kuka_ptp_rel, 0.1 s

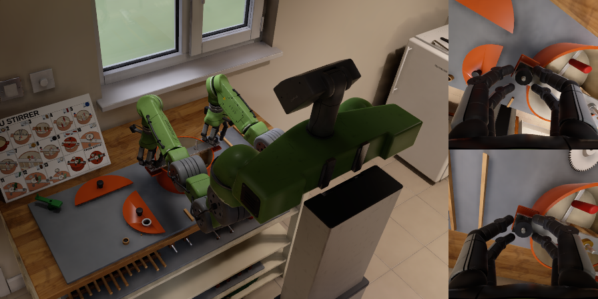R joints -6 40 21 51 122 146 18, 649 -140 142, 0 0 -100, -33 94 0, 30, tips 18 -23 147, 18 23 147, -18 23 147, -18 -23 147. L joints -6 33 44 29 130 135 -108, 648 140 150, 0 0 -100, 44 -90 0, 30, tips 18 23 146, 18 -23 147, -18 -23 146, -18 23 147. Torso joints 729. Base. Camera -540 739 1367, 59 -47 -65, -57 -82 7

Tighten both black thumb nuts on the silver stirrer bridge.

R: PTP_REL {A1 -0.03, A2 -0.02, A3 0.18, A4 -0.06, A5 -0.18, A6 0.21, A7 -0.15}
R: GRIP(29.5)
L: PTP_REL {A1 0.54, A2 -0.13, A3 1.76, A4 -0.42, A5 -1.62, A6 2.26, A7 0.97}
L: GRIP(29.9)
